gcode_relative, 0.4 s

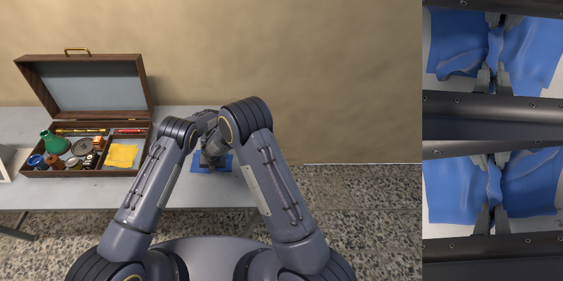R 503 -4 16, 21 1 -98, 0 -100 -1, 6. L 570 -9 16, -20 -1 -98, -1 100 0, 8. Base. Head 0 52. Camera 49 0 800, 62 0 -79, 0 -100 0

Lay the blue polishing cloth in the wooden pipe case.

T1 G91 G1 X0.0 Y0.0 Z27.4 A0.0 B0.0 C0.0 S4.6
T2 G91 G1 X0.5 Y0.0 Z26.9 A0.0 B0.0 C0.0 S5.5
